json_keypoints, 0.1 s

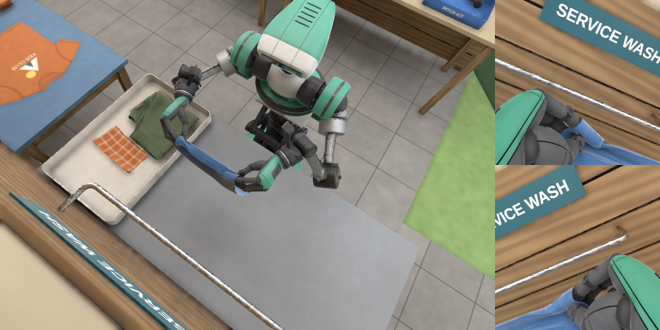R 603 -83 463, 47 79 -39, 89 -42 20, 0, tips 15 45 122, 20 54 125, 5 53 124, -12 48 122, -28 50 109. L 603 118 464, 48 -78 -39, -88 -43 -22, 0, tips 15 -52 119, 23 -56 126, 3 -52 124, -13 -49 122, -28 -51 110. Base. Camera 859 286 1234, -36 -19 -91, -57 82 6
{"right": {"points": [547.4, -178.1, 510.0, 594.4, -78.8, 460.8, 612.1, -87.2, 464.8], "thumb": [14.9, 45.0, 122.1], "index": [20.2, 54.1, 125.5], "middle": [5.2, 52.6, 124.3], "ring": [-12.5, 48.0, 121.8], "little": [-28.0, 50.5, 109.5]}, "left": {"points": [545.1, 212.1, 511.4, 594.2, 113.7, 462.3, 611.8, 122.4, 466.6], "thumb": [15.5, -51.9, 119.1], "index": [22.7, -56.5, 125.6], "middle": [3.1, -51.9, 123.5], "ring": [-12.7, -49.0, 121.6], "little": [-27.7, -51.0, 109.5]}, "base": [0.0, 0.0, 0.000]}

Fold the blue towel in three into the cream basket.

{"right": {"points": [538.3, -179.4, 513.2, 585.3, -80.9, 462.2, 603.0, -89.3, 466.4], "thumb": [20.5, 76.8, 103.1], "index": [19.6, 32.3, 115.0], "middle": [4.8, 43.8, 120.0], "ring": [-12.5, 47.9, 121.8], "little": [-28.0, 50.4, 109.5]}, "left": {"points": [536.1, 213.0, 515.4, 584.8, 115.6, 464.0, 602.4, 124.1, 468.4], "thumb": [20.3, -74.4, 104.1], "index": [19.4, -34.2, 115.1], "middle": [4.4, -44.0, 119.5], "little": [-27.6, -50.9, 109.5]}, "base": [-0.1, 0.2, 0.000]}
